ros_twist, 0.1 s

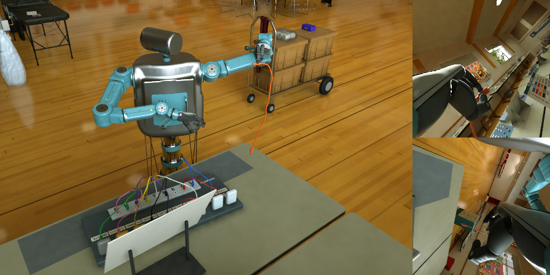R 371 133 311, 69 58 -44, -64 77 0, 29, tips 16 16 107, 16 78 108, 6 44 74. L 441 385 665, 71 -26 -66, -62 22 -75, 1, tips 19 -34 106, 19 -56 108, 7 -45 62. Base. Camera 1916 -101 1244, -84 14 -53, 17 99 0

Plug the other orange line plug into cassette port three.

right_twist: {linear: {x: 0.000, y: 0.000, z: 0.000}, angular: {x: 0.00, y: 0.00, z: 0.00}}
right_gripper: {position: 0.030}
right_thumb: {thumb_x: 0.000, thumb_y: 0.000, thumb_z: 0.000}
right_index: {index_x: 0.000, index_y: 0.000, index_z: 0.000}
right_middle: {middle_x: 0.000, middle_y: 0.000, middle_z: 0.000}
left_twist: {linear: {x: 0.019, y: 0.169, z: -0.019}, angular: {x: 0.00, y: 0.00, z: 0.00}}
left_gripper: {position: 0.000}
left_thumb: {thumb_x: 0.000, thumb_y: 0.000, thumb_z: 0.000}
left_index: {index_x: 0.000, index_y: 0.000, index_z: 0.000}
left_middle: {middle_x: 0.000, middle_y: 0.000, middle_z: 0.000}
cmd_vel: {linear: {x: 0.000, y: 0.000}, angular: {z: 0.00}}
